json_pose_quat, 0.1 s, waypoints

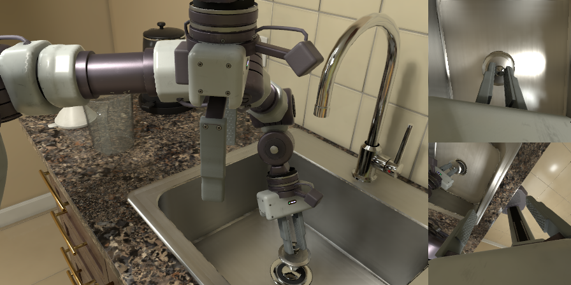R 438 86 1164, 0 0 -100, 0 -100 0, 104. L 571 312 805, 26 -36 -90, -88 -47 -6, 19. Camera 483 -274 1397, -13 86 -50, 99 15 0
{"right": {"position": [0.438, 0.086, 1.164], "rotation": [0.000, 1.000, 0.000, -0.001], "gripper": 0.104}, "left": {"position": [0.571, 0.312, 0.805], "rotation": [0.089, 0.832, -0.506, 0.209], "gripper": 0.019}}

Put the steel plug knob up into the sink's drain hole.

{"right": {"position": [0.438, 0.085, 1.164], "rotation": [0.000, 1.000, 0.000, 0.000]}, "left": {"position": [0.571, 0.312, 0.799], "rotation": [0.090, 0.833, -0.504, 0.210], "gripper": 0.000}}
